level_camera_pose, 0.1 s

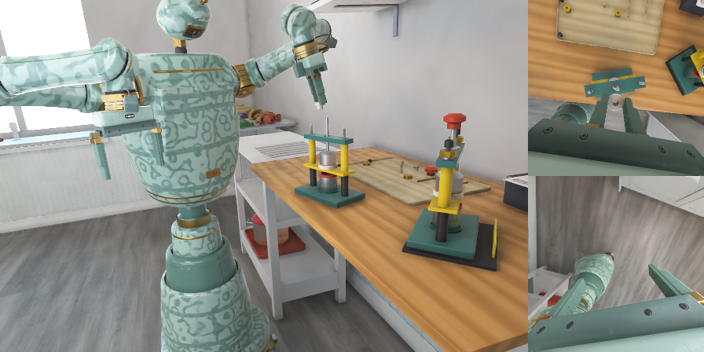R -289 161 692, 1 100 0, -68 0 -73, 110. L 152 71 964, 25 97 5, 20 0 -98, 26. Base. Camera 1241, -2 28 96, 100 7 0
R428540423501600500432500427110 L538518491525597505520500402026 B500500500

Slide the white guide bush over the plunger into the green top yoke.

L538519491525597505519500402019
